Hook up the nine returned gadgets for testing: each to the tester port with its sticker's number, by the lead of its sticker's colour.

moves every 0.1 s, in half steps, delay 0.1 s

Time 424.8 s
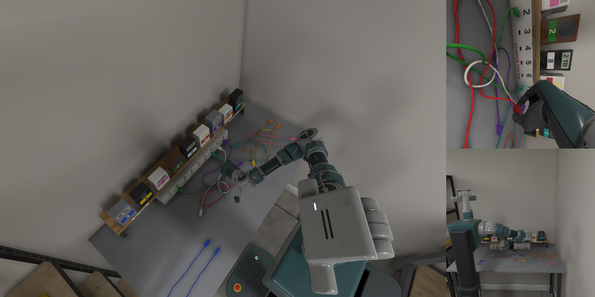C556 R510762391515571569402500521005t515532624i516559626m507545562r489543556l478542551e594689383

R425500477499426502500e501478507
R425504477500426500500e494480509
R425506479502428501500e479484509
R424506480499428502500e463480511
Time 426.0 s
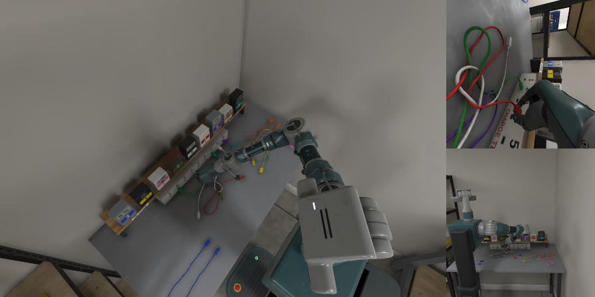C556 R473765382445571543438500421005t515532624i517559626m507545562r489543556l478542551e579680387

R499498497500500500500i500488496
Rt502512497
hold
hold
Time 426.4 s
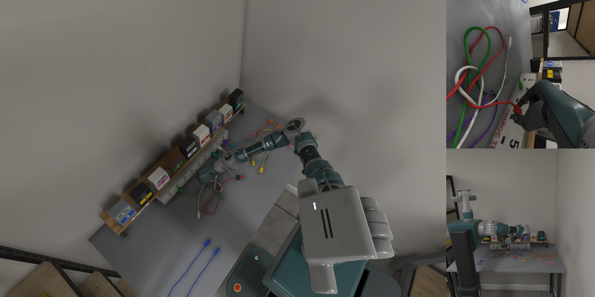C556 R473765382445571543438500421006t515531625i516559626m507545562r489543556l478542551e578680387

hold
hold
hold
hold
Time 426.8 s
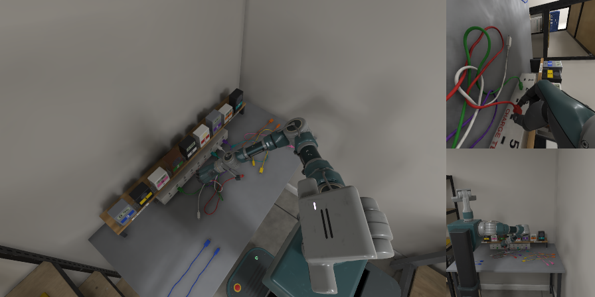C556 R473764382445571543438500421006t515531625i516560626m507545562r489543556l478542551e578680387

hold
hold
hold
hold
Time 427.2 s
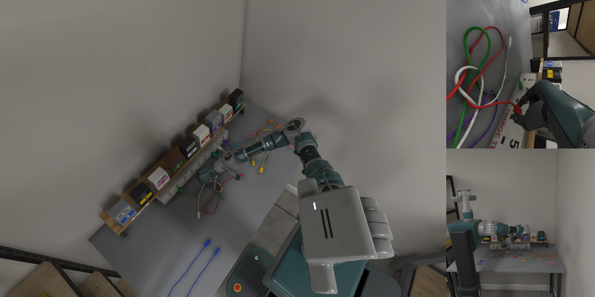C556 R473765382445571543438500421006t515531625i516560626m507545562r489543556l478542551e578680387

hold
hold
R496514499495502496500
R491528501491502490500t502512497i502489497
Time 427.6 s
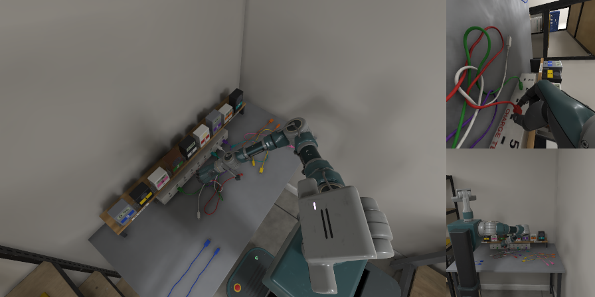C556 R473765382445572543438499421006t515532625i516560626m507545562r489543556l478542551e577680386

R483534504488504487500t502511497i502490497
R481528510490504487500
R484516509492502493500
R488504508
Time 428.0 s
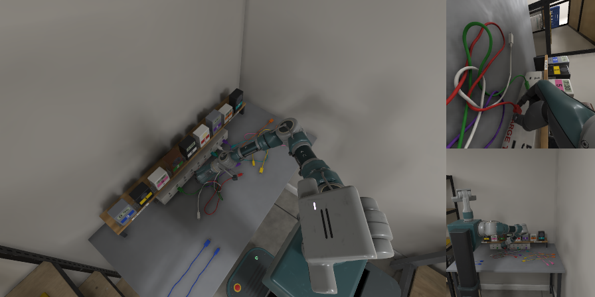C556 R470772384452579538436499423006t515532625i516560626m507545562r489543556l478542551e568680386

hold
hold
hold
hold
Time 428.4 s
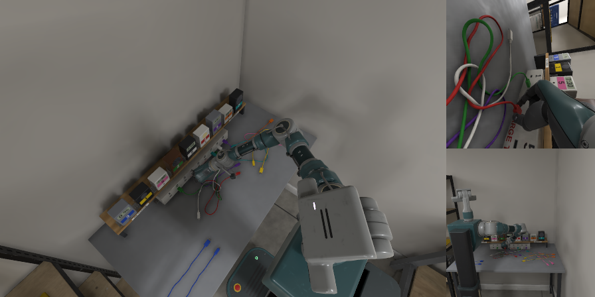C556 R469772385453580537436498423006t515532625i516560626m507545562r489543556l478542551e567680386

hold
R496496499503498499500
R493494501503496499500
R491494501
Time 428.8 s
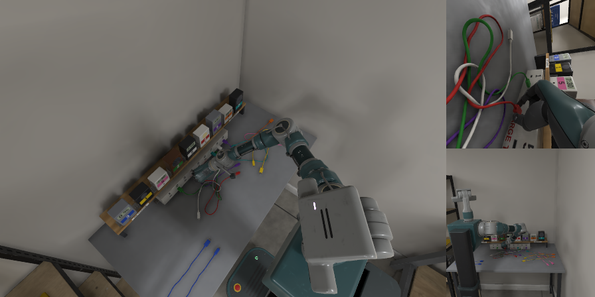C556 R468772385452580537437499422006t515532625i516560626m507545562r489543556l478542551e566679386

R493498501
R497498501501500498500
R502498505
R502498505
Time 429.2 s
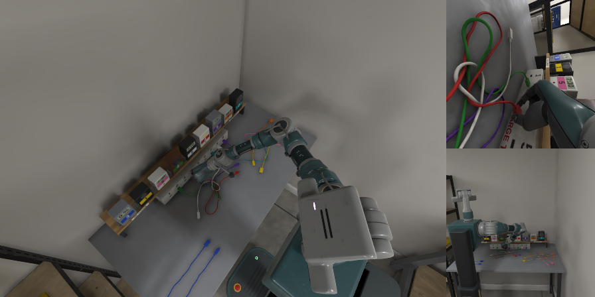C556 R467771386453580537438500422006t515532625i516560626m507545562r489543556l478542551e565678386

R503502508t502512496i501489496
R500502504t502514496i501487496
R497500503503502499500t503516495i502485494
R494500500503504499500t503517495i502483494
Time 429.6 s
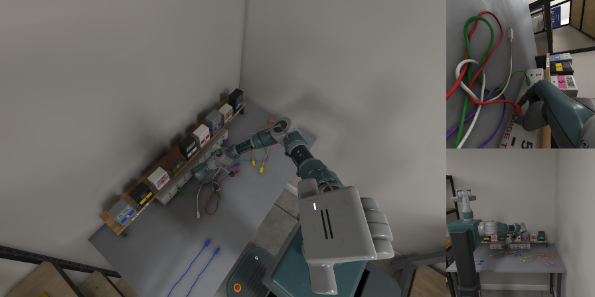C556 R468772387453580537438500422005t515532624i516560626m507545562r489543556l478542551e565678385

R494498500t503519494i503481493
R494498500502504501500t502520493i503481493
R495498502502502501500
hold
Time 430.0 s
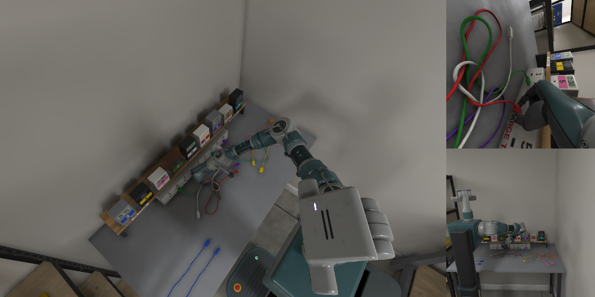C556 R467772386454580539436501423005t516532624i516559626m507545562r489543556l478542551e564678385

hold
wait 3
Rt502523491i504477490
R493498506502500501500t504534484i507467483m500500501r500500501
R492496510503498499500t504535483i506465481
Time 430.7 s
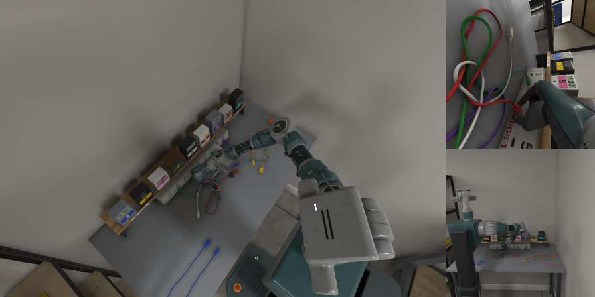C556 R467772387454580539436501423004t516533624i520559626m507545562r489543556l478542551e564678385

R492494510499496502500i503464480
R491492512499496504500r500500499
R490498513505498498500
R488502513514498491500
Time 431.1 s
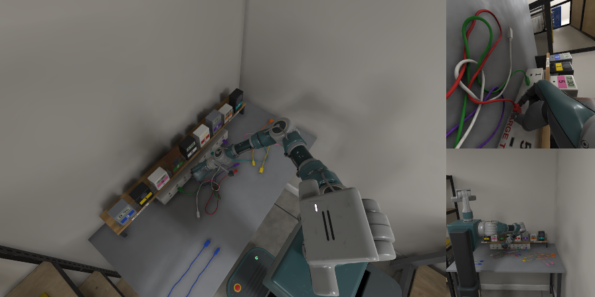C556 R467771387453580536439500421004t517534624i516560626m507545563r490543556l478542551e562677385

R488498513516500491500
R488492514
R491494516495502507500
R493498519483502515500t500534484m500500499
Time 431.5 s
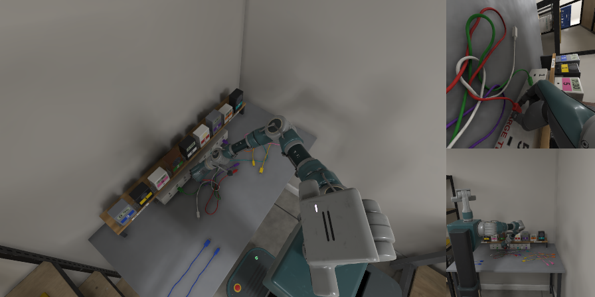C556 R466771387456580540440508420003t519534624i516560626m507545563r490543556l478542551e560675385

R494498519
R491494516501502503500
R488496514512502496500t499533484
R488500514516502491500
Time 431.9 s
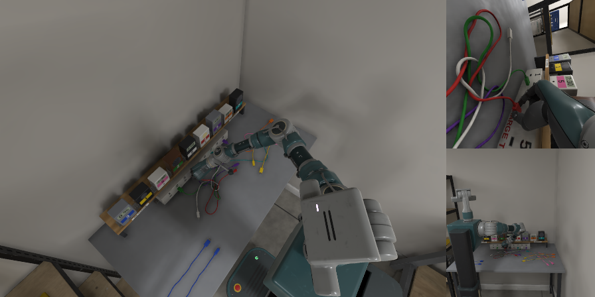C556 R466771388452581535441500420003t519534624i516560626m507545562r490543556l478542551e561677385

R489498517510502496500
R491496518501502503500t501533484
R497500512
R498496510500502504500
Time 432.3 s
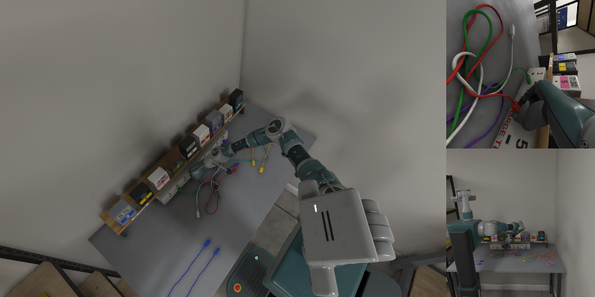C556 R465772389454580538441504420003t518534624i516560626m507545562r490543556l478542551e560676385

hold
hold
hold
hold
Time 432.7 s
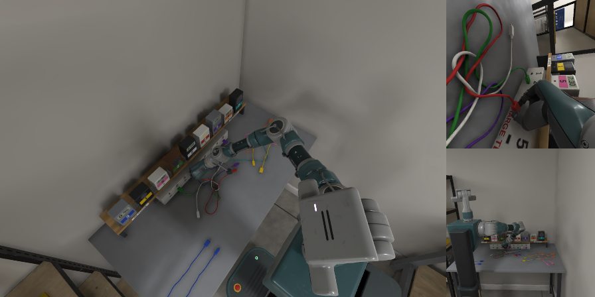C556 R465771389453580538441503420003t519534624i516560626m507545562r490543556l478542551e560677385

hold
hold
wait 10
R496500505
R494498504
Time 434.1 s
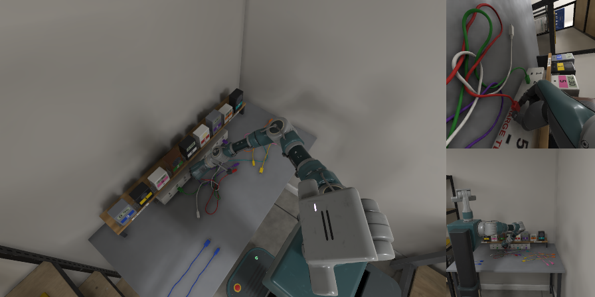C556 R465771389453580538441503420003t519534624i516560626m507545562r490543556l478542551e560677385

hold
R497498503
R495498502500504500500
R496498500499506502500
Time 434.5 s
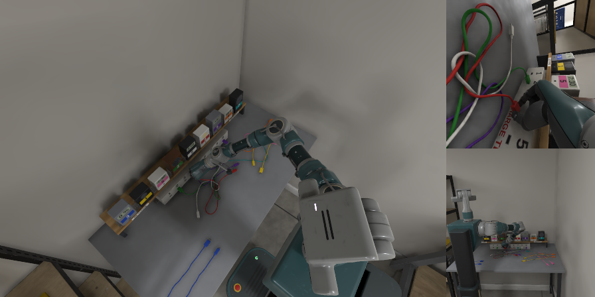C556 R465771389453580538440503420003t519534624i516560626m507545562r490543556l478542551e560677385

R496498499
R499498497499504502500
hold
hold
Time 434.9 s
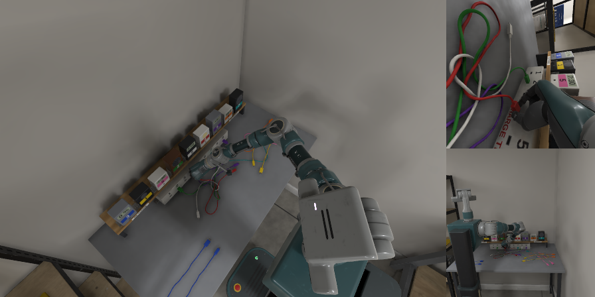C556 R465771388454580538438502422003t519534624i516560626m507545562r490543556l478542551e561677385

Rt500526489i505472487
Rt500509497i502490497
Rt500499500i500501500
Rt500499500i500501500
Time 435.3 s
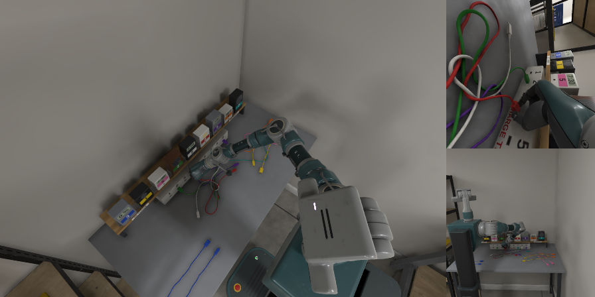C556 R464771388454580538438502422005t519533624i516560626m507545562r490543556l478542551e561677385

Rt500499500i500502500
R499500497t500499500i500502500
Rt499498500i499503500
Rt499498499
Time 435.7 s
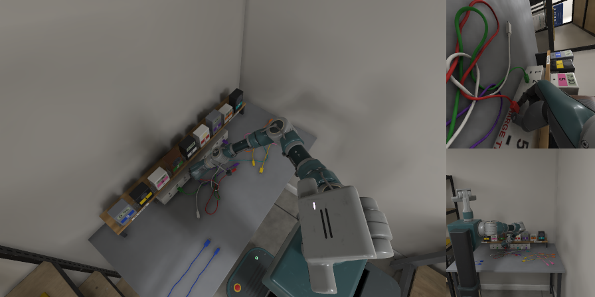C556 R464771389454580539438502422009t519530624i516563626m507545562r490543556l478542551e561677385

hold
R506500490503500503500
R513502484505500509500
R522504478506500511500
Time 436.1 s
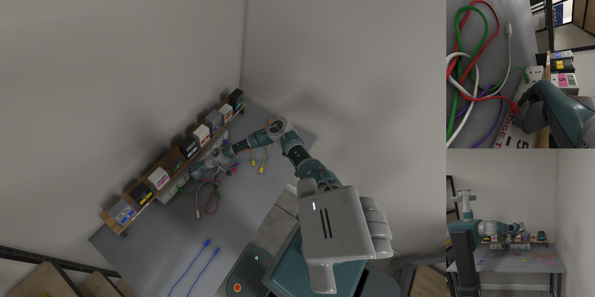C556 R465771387453579540438502422012t518528624i515565626m507545562r490543556l478542551e564679385

R527506474508498512500t501502500
R523506475508498512500
R519504480509500510500
R511500489506500507500
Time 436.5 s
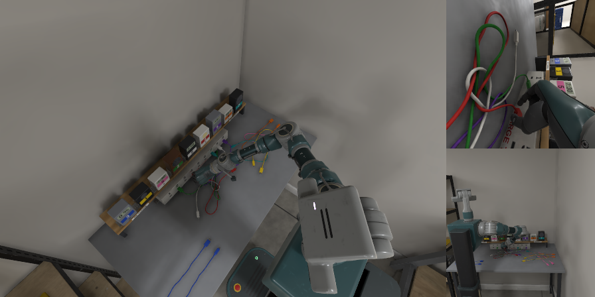C556 R469773383446572543438501421011t519529624i515565626m507545562r490543556l478542551e574687384

Rm500500501r500500501
Rt499500500m500500502r500499502l500499501
hold
Rt496500501i501494499m499499511r500497510l501498509
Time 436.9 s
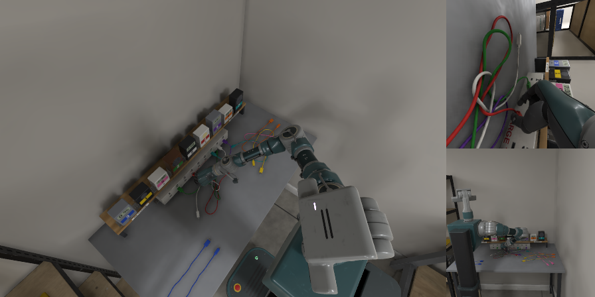C556 R470773383445570544438501421011t519529624i515565626m507545564r490542557l478541551e576688384

R500498496t496502501i501492500r500498509
Rt497503501l501499506
Rt499505500i500494500
Rt500500499i501492499
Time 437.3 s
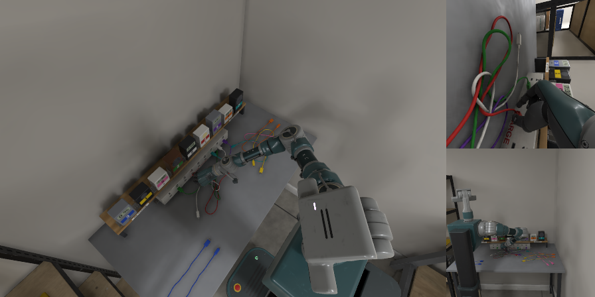C556 R470773382445570544438501421005t515530625i516558626m506544574r490540566l479539559e576688384

Rt500505498i501494498
Rt501515495i502486494m500500498r500500498l500500498
Rt503528490i505477488m501500497r500500497l501500497
R501498498t504534484i506471481
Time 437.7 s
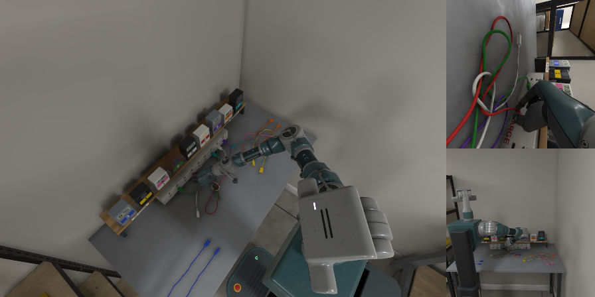C556 R470773383445570544438501421000t515534623i517550624m506544573r490540565l478539558e576688384

R497498501m500500497r500500497l501501497
R495496507t504533484i507470481m500500497r500500497
R492496510500500500500m500500497l500500498
R488496513t504533484i507469481m500500497r500500497l500500498
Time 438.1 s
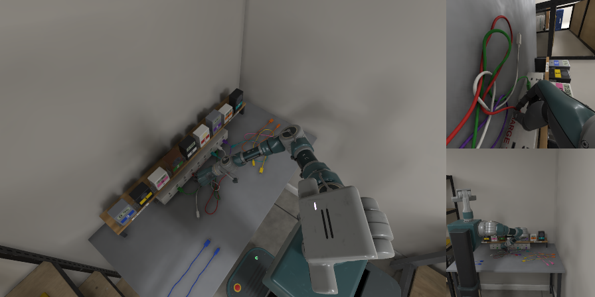C556 R470773383445571544438501421000t516536623i517551624m506544569r490540561l479540555e575688384

R485496516m500500497l500500498
R484494519m500500497r500501497l500501498
R485492522
R483492521i507468481m500500497r500501498l500501498
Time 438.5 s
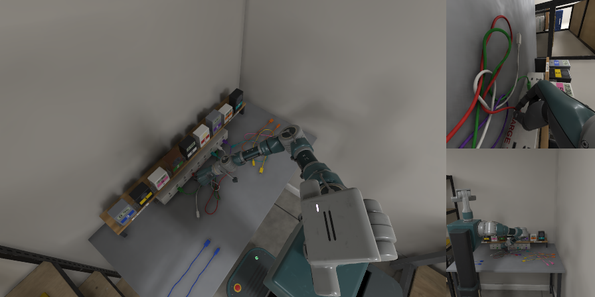C556 R470773383445572543439500421000t516536623i517551624m506544565r490541558l479540553e574687384

R482492523
R482492523
R481492525t504535483i507468480m500501499r500501499l500501500
R481490525
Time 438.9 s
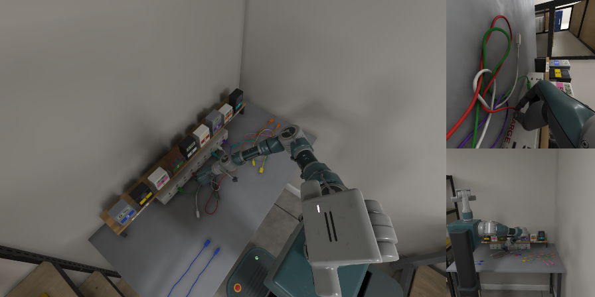C556 R470773383445572542439500421000t516536624i517550625m506544563r490541557l478541551e573687384

hold
R479490526r499502499
R479488526500504506500
R481488527499504508500
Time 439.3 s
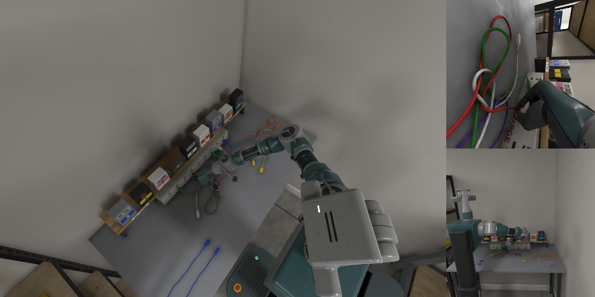C556 R469772384444572542439499421000t516536624i517550625m506545562r490543556l478542551e574687384

R487498523506502500500
R483500521516502493500
R482498523516502493500
R483494527
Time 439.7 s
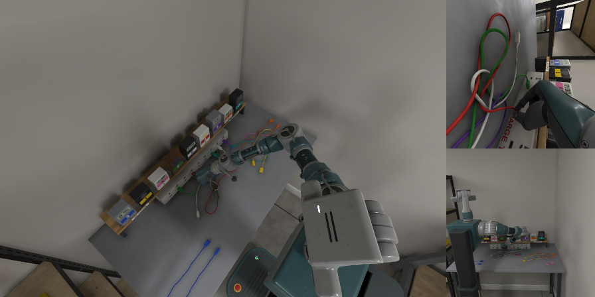C556 R469772384446571545439504421000t516536624i517550625m506545562r489543556l478542551e571684385

R483498527495502507500
R484500530486504514500
R484498530491504512500
R484496528503504503500
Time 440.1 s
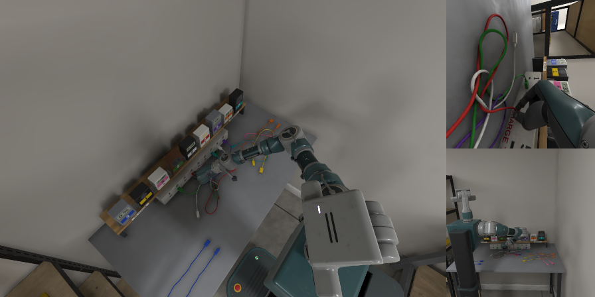C556 R469772384443572539439495421000t516536624i517550625m506545562r489543556l478542551e574689383

R481498525512502496500
R481500525518502492500
R483498527512504496500
R482498529503504503500
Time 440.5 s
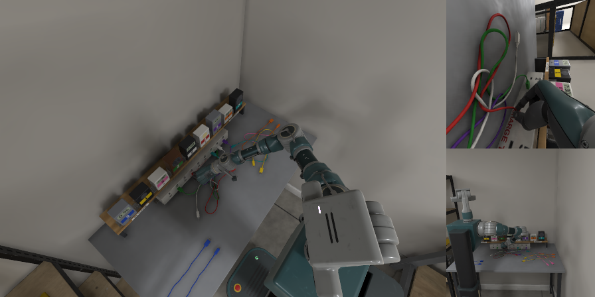C556 R469772384446572544439503421000t516536624i517550625m506545562r489543556l478542551e571685385

R482498529500504506500
hold
R482498529
hold
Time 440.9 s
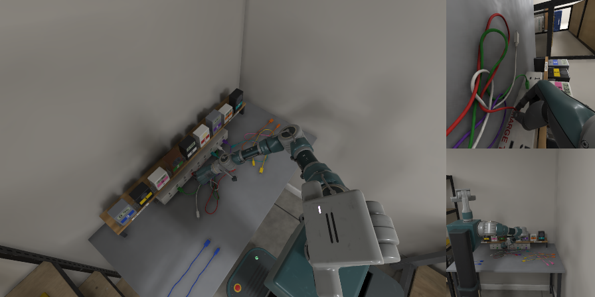C556 R469772384445572542439500421000t516536624i517550625m506545562r489543556l478542551e573687384

hold
R481496527
R479494526
hold
R480494524
R488494514504502501500
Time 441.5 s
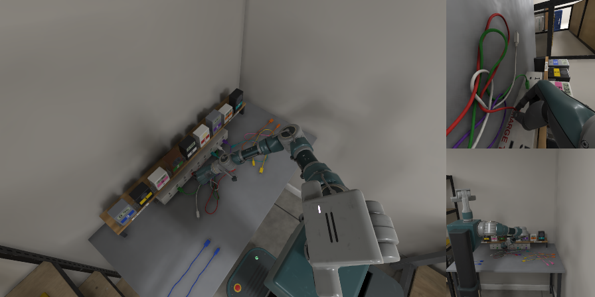C556 R469772384445572543439500421000t516536624i517550625m506545562r489543556l478542551e573686384

R494496504
R499498497
R502498494
R502498494
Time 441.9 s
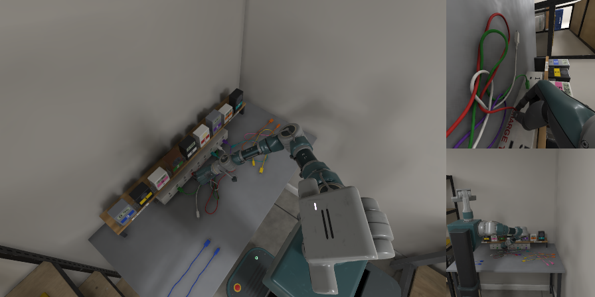C556 R469772384445571544438501421000t516536624i517550625m506545562r489543556l478542551e574686384

R500498494i507467480
Rt503533485i506470483
Rt502526490i504477489l500500499
Rt502522492i504481491m500501499r500500499
Rt501514495i502490495m500500502r500499501l501499501
Rt500500499i499507500m500499506r500498506l501498505
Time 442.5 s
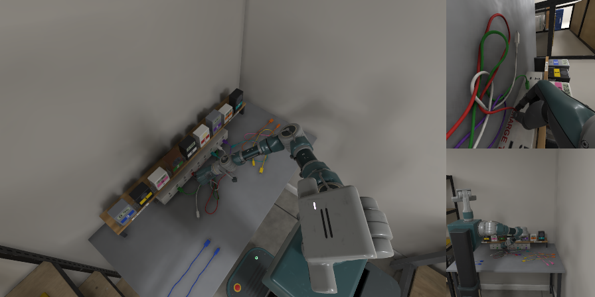C556 R469771383445571544438501421000t515535624i517550625m506545562r489543555l478542550e574686384

Rt499489500i498519500m500498511r500497510l501497507
Rt500487500i498520500l500499504
Rt500488500l500500502
R501500498500500500500t500496500i499506500m500500502r500500502l501500502
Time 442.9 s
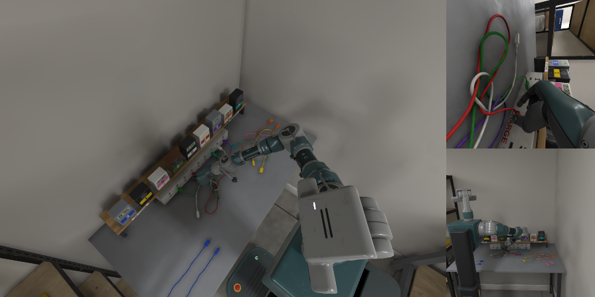C556 R469771383445571544439501421016t515525624i515568625m506543573r490540565l478539557e574687384

Ri500501500l501500502
R503496497
R510480491l500500501
R523462481
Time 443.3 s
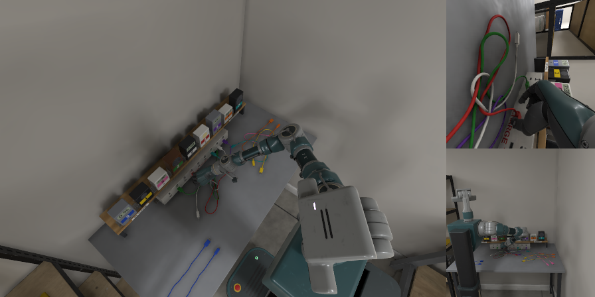C556 R470771383445571544439501421019t515523624i515571625m507543574r490540566l479540559e575685385

R541442467
R556430456
R562434454497500501500
R554450457
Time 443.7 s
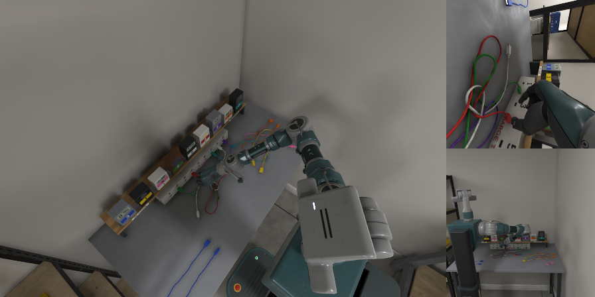C556 R479759376445571544438501421019t515523624i515571625m507543574r490540566l478539559e586674388

R530472473
R509490488
hold
hold
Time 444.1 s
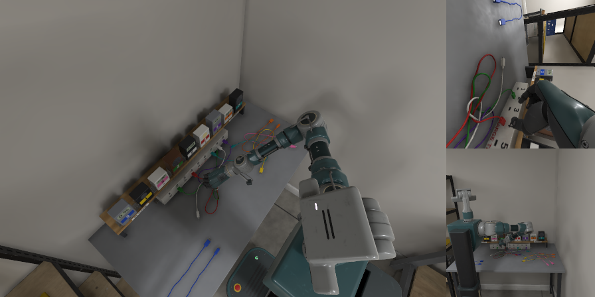C556 R485754371444571543438499421019t515523624i515571625m507543574r490540566l478539559e589671388

hold
B497498506
B491495516
B485492529
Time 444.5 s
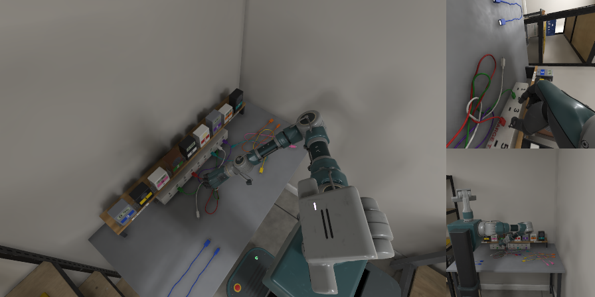C556 R484754370444571542439499421019t515523624i515571625m507543574r490540566l478539559e589671388

B479488540
B474485550
B469482559
B465480566
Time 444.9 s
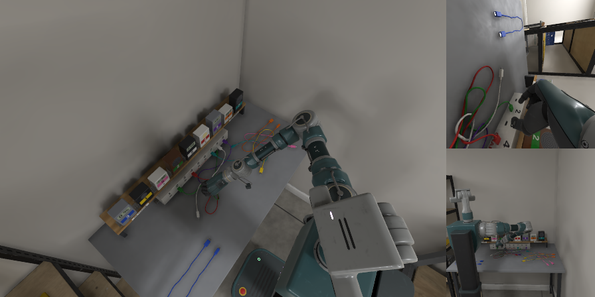C556 R482754358439571535450499414019t515523624i515571625m507543574r490540566l478539559e583671389

B462478572
B461476576
B460475579
B460475579
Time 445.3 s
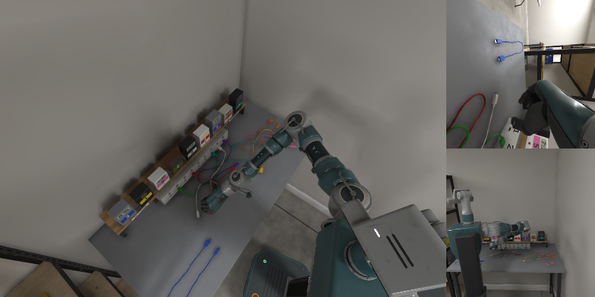C556 R483754335433571521470499405019t515523624i515571625m507543574r490540566l478539559e574671387

B460475578
B462476575
B464478571
B467481564
